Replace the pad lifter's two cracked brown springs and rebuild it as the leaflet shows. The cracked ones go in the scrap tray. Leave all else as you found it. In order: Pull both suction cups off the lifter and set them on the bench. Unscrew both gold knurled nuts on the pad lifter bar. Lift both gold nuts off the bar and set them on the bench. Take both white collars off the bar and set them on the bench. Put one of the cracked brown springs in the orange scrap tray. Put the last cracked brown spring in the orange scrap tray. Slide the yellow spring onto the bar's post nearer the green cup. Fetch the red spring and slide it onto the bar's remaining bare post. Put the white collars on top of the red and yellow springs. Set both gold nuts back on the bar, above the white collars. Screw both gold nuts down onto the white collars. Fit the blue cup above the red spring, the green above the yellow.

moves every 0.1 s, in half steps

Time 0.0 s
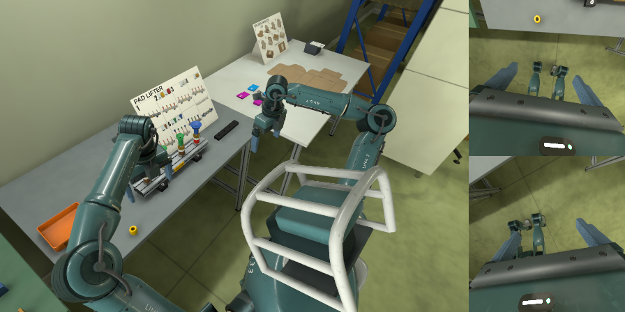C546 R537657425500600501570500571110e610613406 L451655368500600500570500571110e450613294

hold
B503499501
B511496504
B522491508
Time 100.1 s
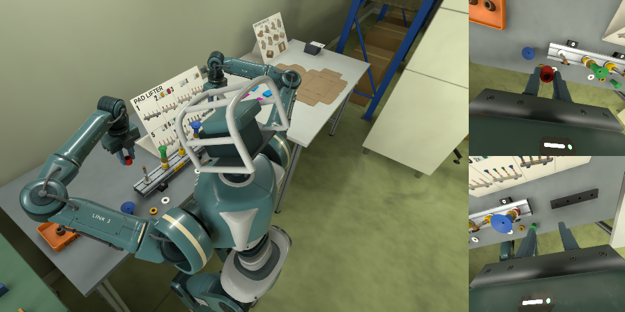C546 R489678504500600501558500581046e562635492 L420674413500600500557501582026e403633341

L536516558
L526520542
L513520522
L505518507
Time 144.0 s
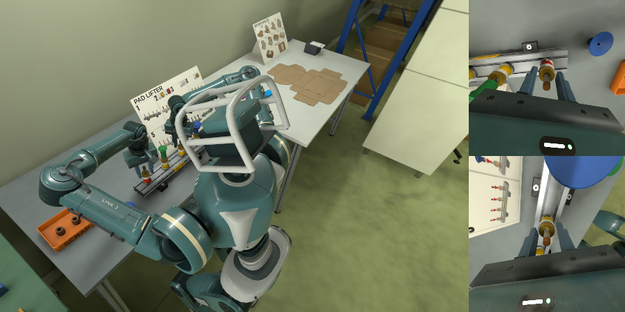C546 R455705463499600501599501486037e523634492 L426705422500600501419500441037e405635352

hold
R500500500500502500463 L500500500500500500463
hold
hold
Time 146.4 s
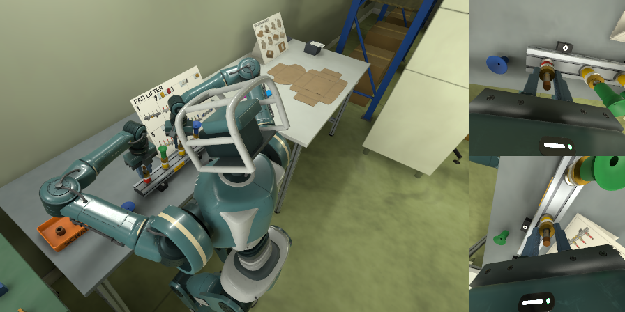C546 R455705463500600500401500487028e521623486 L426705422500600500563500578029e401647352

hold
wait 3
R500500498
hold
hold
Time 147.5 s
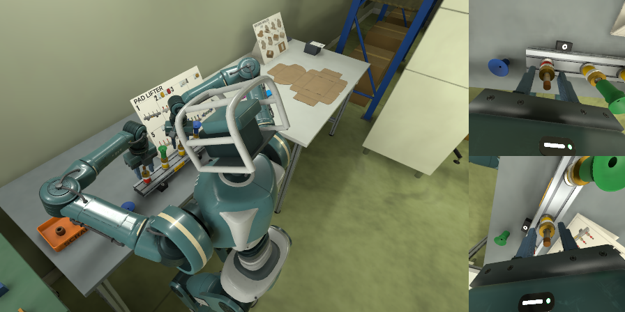C546 R455705463500600501401500489043e521623486 L426705422500600500566500575044e401647352

R500488500e505508507 L500488500
R498468502e513510510 L498468500
R500448502e515502506 L498448500
R500434502e516488498 L500434500
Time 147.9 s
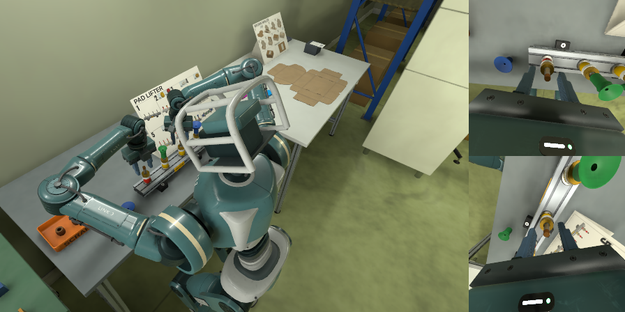C546 R455699463500600500401500489043e523624487 L426699422500600500566500575044e401645351

R504432503500478500508e519486497 L493434481500498500524
R514438504500438500500e526496504 L480448446500496500500
R525446508500410500500e535508511 L468472418500494500500
R534452513500400500500e540514514 L464500407500494500500
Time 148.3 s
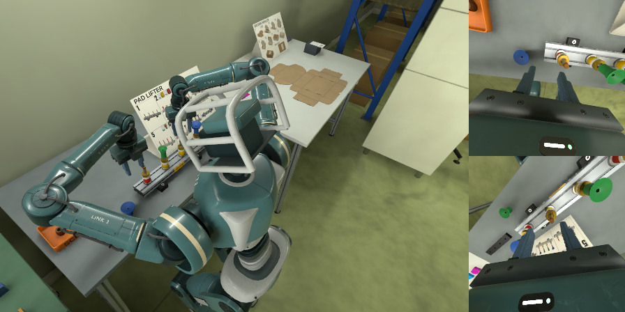C546 R458684465499600500418500443051e529623488 L421688410500600501563500577048e400640340

R544460517500398498500e546518517 L465530412500492500500
R550468518500400498500e548520517 L469556424500492500500
R554476520500400500500e552526518 L477576440498494500500
R555484523500402500500e554530516 L486586459498494500500
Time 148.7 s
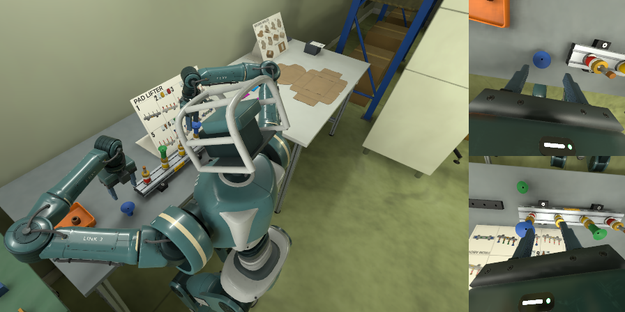C546 R469677469499600500478500402051e540627491 L415701395500600501559500581068e398647322

R557494523500400498500e555522508 L491582476498494500500
R557504521500400498500e558522507 L496564489500496500500
R554518518500400500500e553534510 L499540496
R550532520500400500500 L500518500500498500500
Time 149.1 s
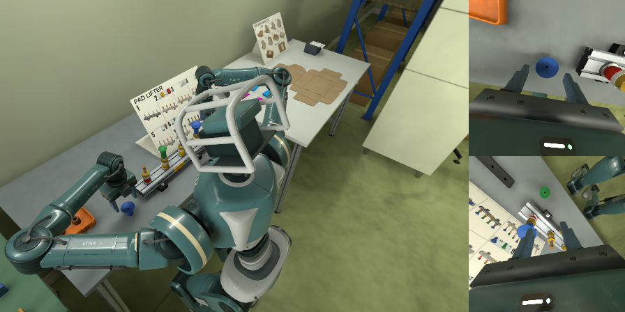C546 R481679473499600500550501413051e552634494 L414713392500600500557500582068e397653319

R542542517500400498500e546534505
R536548514500400498500
R529552510500400500500
R523556510500402500500
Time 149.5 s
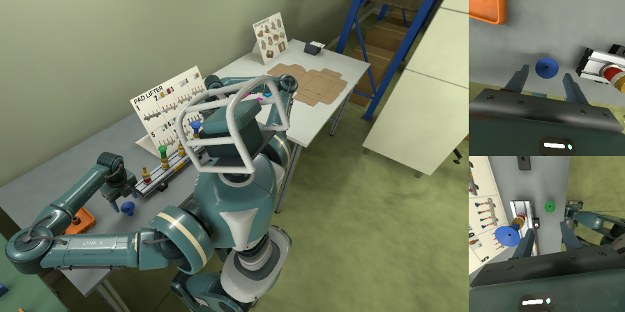C546 R489690476499600500595501470051e561642495 L414713393500600500557500582068e397654319

R517560507500400500500
R514560504500400500500
R510562503502398500500e512508498
R506562503502400500500
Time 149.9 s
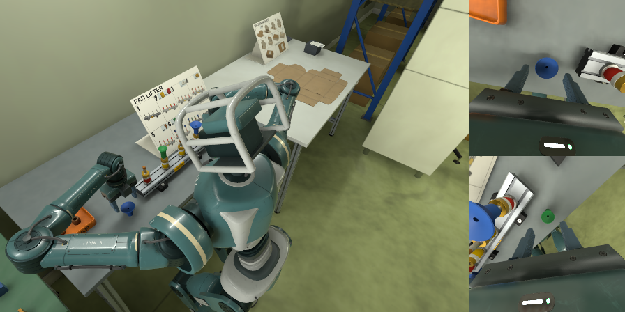C546 R491703477499600501590500543051e565647495 L414713393500600500557500582068e397654319

R504556503500408500500
R504552501500418498500e498502502
R502536500500442500500
R498514500500474500500
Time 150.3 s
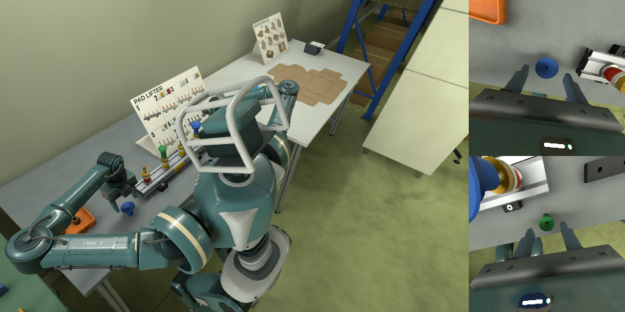C546 R492713477500600500557500582051e565648495 L414713392500600500557500582068e397654319

R500502500500494500500
hold
hold
R500520500 L502520500
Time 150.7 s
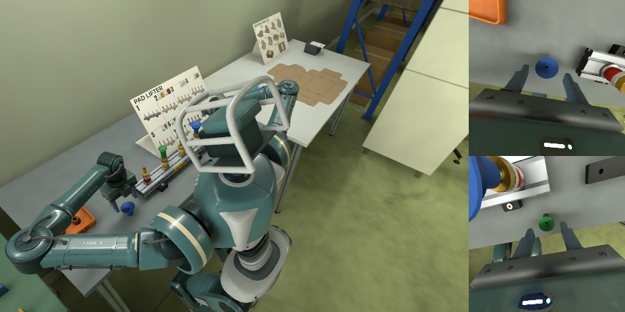C546 R492713477500600501556500583051e565648495 L414713393500600501557500582068e397654319

R500540498e492492501 L504540501
R500544500e490494502 L502546500
R500534500 L500538500
R500522500 L500522500
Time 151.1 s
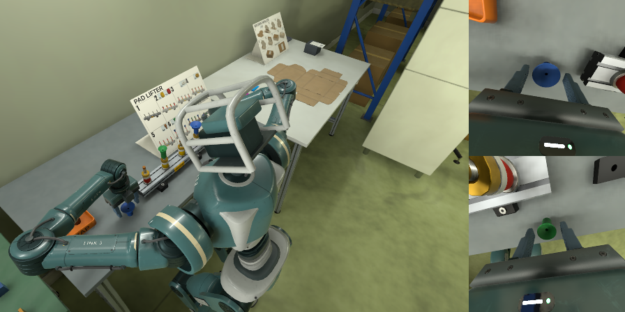C546 R492721477500600501556500583051e563647496 L414721393500600500557500582068e397657320

hold
hold
R500498500500500500497 L500500500500500500497
L500500500500500500496
R500500500
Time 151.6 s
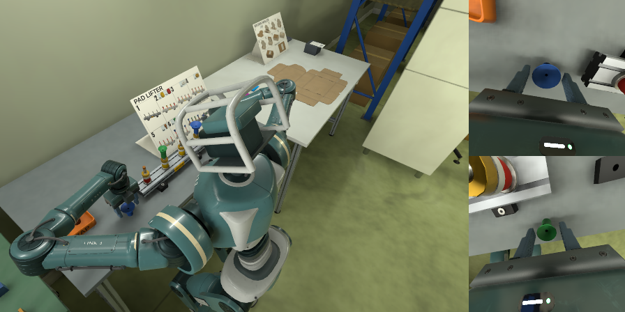C546 R492722477500600501556500583048e562647496 L414722393500600500557500582064e397658320

R500500500500500500497 L500500500500500500497
hold
R500500500500500500497 L500500500500500500497
hold
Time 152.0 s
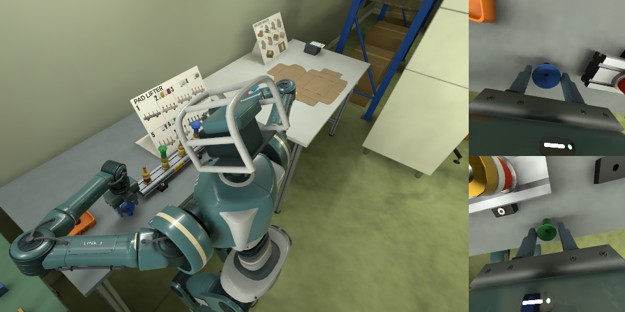C546 R492722477500600501556500583042e562647496 L414722393500600500557500582058e397658320

R500500500500500500497 L500500500500500500497
hold
R500500500500500500497 L500500500500500500497
hold
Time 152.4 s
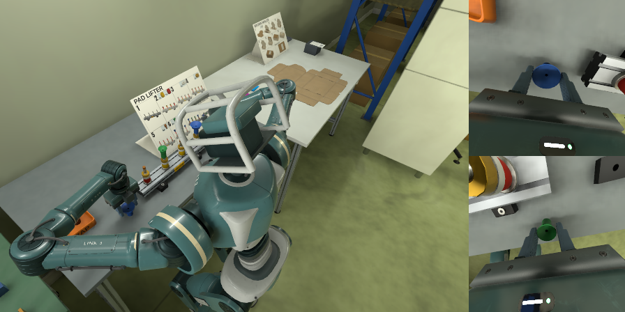C546 R492722477500600501556500583036e562647496 L414722393500600500557500582052e397658320

R500500500500500500497 L500500500500500500497
hold
R500500500500500500497 L500500500500500500497
hold
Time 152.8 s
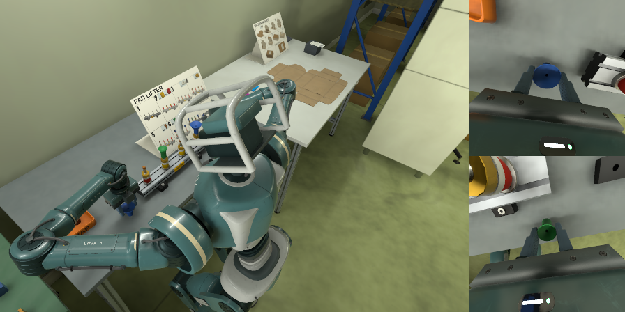C546 R492722477500600501556500583032e562647496 L414722393500600500557500582047e397658320

L502500500500500500497
R500500500500500500497
L500500500
L500500500500500500497
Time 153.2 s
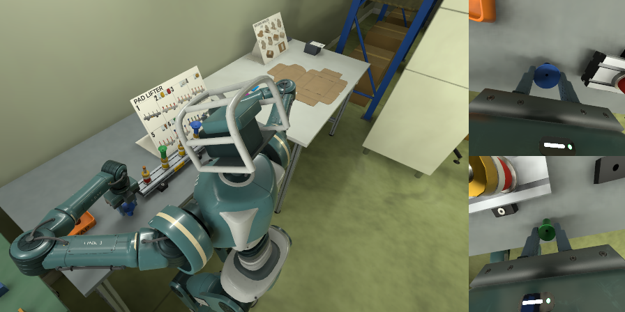C546 R492722477500600501556500583030e562647496 L414722393500600500557500582045e397658320

R500500500500500500497
hold
L500500500500500500497
L500500500500500500496
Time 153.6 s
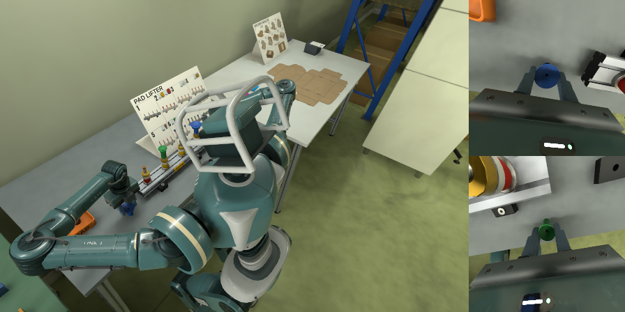C546 R492722477500600501556500583028e562647496 L414722393499600500557500582042e397658320

R500496500 L500496500500500500508
R500482500 L500480500500500500508
R498460500500500500497 L500460500
R492434497500500500496 L503438505
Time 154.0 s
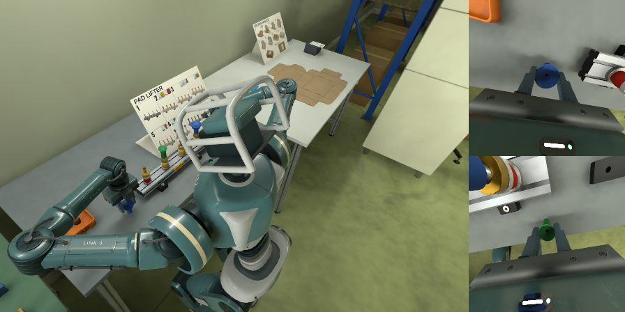C546 R492716477500600501556500583027e563646495 L414716393500600500557500582041e397656320

R484414496500500500508 L504420511
R471404490500500500508 L507410521e505454521
R458408483 L512410530500500500508e507450535
R446412480 L516412541e507452546
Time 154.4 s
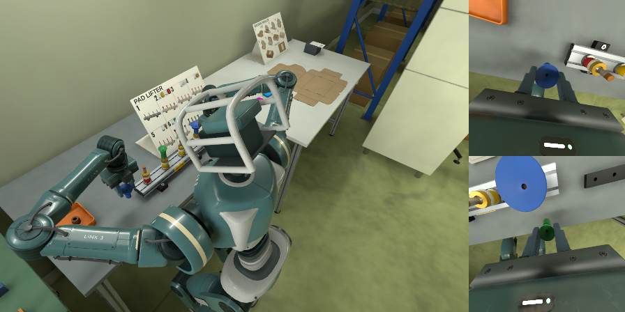C546 R484696474500600501556500583027e559637493 L417697398499600501557500582040e398647324

R439418476 L519416549
R431424473e430446483 L522422556
R425428472 L523426560
R422436470 L524432566
